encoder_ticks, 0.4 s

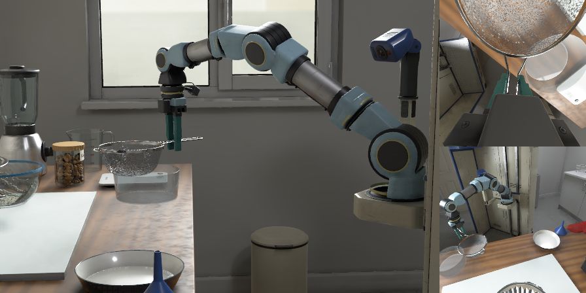R joints 75 50 -25 57 19 78 -85, 199 -804 925, -1 2 -100, -20 -98 -2, 25. Torso joints 557. Camera 1670 632 1267, -75 -64 -17, -65 76 -1
2902,2611,1759,2695,2265,2938,1083,25,557

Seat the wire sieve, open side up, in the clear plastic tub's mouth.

2925,2626,1729,2675,2295,2950,1231,0,557
